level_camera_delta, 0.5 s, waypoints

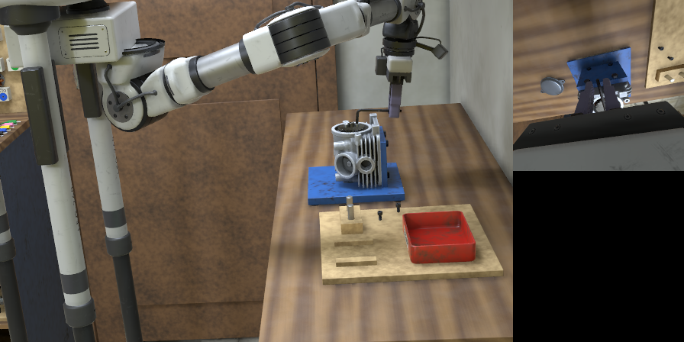R 252 489 1751, -11 99 1, -6 0 -100, 18. Base. Camera 657, -3 32 95, 100 8 0

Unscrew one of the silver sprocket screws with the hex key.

R500500500500500500482
